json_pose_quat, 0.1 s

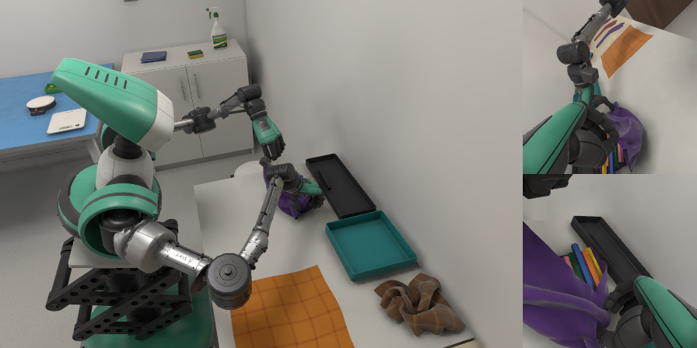R 615 -91 36, 0 0 -100, 93 38 0, 29, tips 15 25 124, 21 69 125, 4 69 125, -13 70 121, -27 72 109. L 541 55 141, 18 0 -98, -10 99 -2, 0, tips 16 -50 120, 23 -59 126, 4 -51 123, -12 -51 121, -28 -52 109. Base. Camera 333 -831 802, 15 77 -63, 97 -24 -5
{"right": {"position": [0.615, -0.091, 0.036], "rotation": [0.001, 0.557, 0.830, 0.000], "gripper": 0.029, "thumb": [0.015, 0.025, 0.124], "index": [0.021, 0.069, 0.125], "middle": [0.004, 0.069, 0.125], "ring": [-0.013, 0.070, 0.121], "little": [-0.027, 0.072, 0.109]}, "left": {"position": [0.541, 0.055, 0.141], "rotation": [0.090, -0.050, 0.995, -0.004], "gripper": 0.000, "thumb": [0.016, -0.050, 0.120], "index": [0.023, -0.059, 0.126], "middle": [0.004, -0.051, 0.123], "ring": [-0.012, -0.051, 0.121], "little": [-0.028, -0.052, 0.109]}, "base": [0.000, 0.000, 0.000]}

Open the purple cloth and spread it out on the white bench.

{"right": {"position": [0.614, -0.091, 0.033], "gripper": 0.030, "thumb": [0.015, 0.024, 0.124]}, "left": {"thumb": [0.018, -0.066, 0.112], "index": [0.020, -0.042, 0.119], "middle": [0.004, -0.050, 0.122]}}
